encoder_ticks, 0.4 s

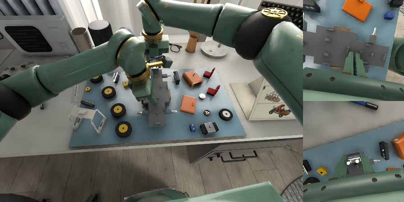R joints 106 11 -96 59 -123 106 22, 648 -97 78, 0 -6 -100, -15 -99 6, 33. L joints 88 12 -77 97 -132 101 -50, 478 -61 70, -6 -31 -95, -98 18 0, 4. Torso joints 180. Base. Head -9 56. Camera 211 -12 459, 55 -9 -83, -16 -99 0
3252,2178,960,2717,646,3255,2304,33,3046,2186,1174,3150,542,3192,1475,4,180,0,0,2048,1942,2685

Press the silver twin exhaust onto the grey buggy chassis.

3248,2178,960,2716,644,3251,2305,23,3046,2186,1174,3150,542,3192,1475,7,180,0,0,2048,1942,2685
